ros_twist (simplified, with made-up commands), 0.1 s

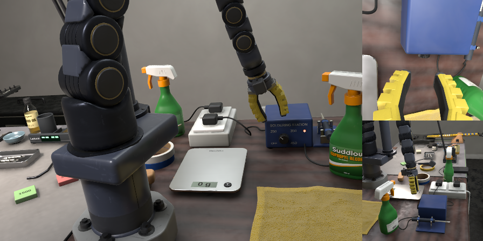R 160 351 106, 23 22 -95, 93 22 28, 30. Camera 338 -363 374, -46 82 -34, 88 45 -13

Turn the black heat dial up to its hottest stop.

twist: {linear: {x: 0.004, y: 0.011, z: -0.020}, angular: {x: -0.06, y: 0.00, z: 0.00}}
gripper: {position: 0.028}
